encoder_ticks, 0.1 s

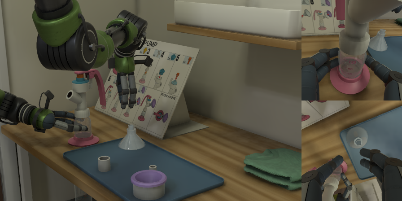R joints -19 20 75 26 -65 137, 601 5 937, -1 0 -100, -54 -84 0, 32, tips 0 -25 146, 12 24 147, -12 23 147. L joints 15 3 56 79 -82 -19, 542 136 854, 80 -51 -31, -53 -85 0, 44, tips 0 31 145, 12 -30 146, -12 -30 146. Torso joints 763. Base. Camera -460 -938 1334, 75 60 -27, 62 -79 -2
1833,2277,2905,2348,1311,3609,32,0,-25,146,12,24,147,-12,23,147,2223,2079,2688,2942,1113,1836,44,0,31,145,12,-30,146,-12,-30,146,763,0,0,2048

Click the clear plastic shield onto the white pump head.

1853,2262,2870,2346,1365,3598,33,0,-25,145,12,25,147,-12,24,146,2163,1998,2781,3038,1290,1868,29,0,-3,132,12,0,135,-12,1,134,764,0,0,2048
